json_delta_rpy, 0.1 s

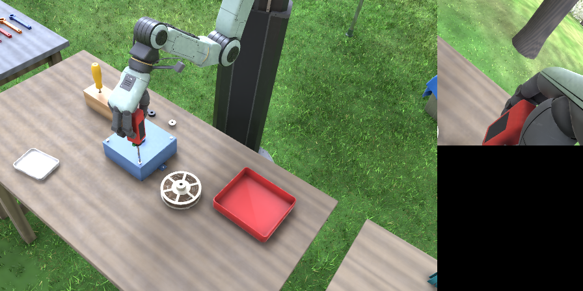R 580 -230 239, -1 2 -100, 95 -32 -2, 35, tips 14 28 148, 30 80 149, 8 83 149, -14 52 67. Camera 1288 113 1021, -67 -10 -74, -22 97 7

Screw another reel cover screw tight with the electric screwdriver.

{"arm": {"position": {"x": -0.2, "y": -0.5, "z": -0.2}, "grip": 0.17, "thumb": {"thumb_x": 0.0, "thumb_y": -1.0, "thumb_z": 0.5}}}
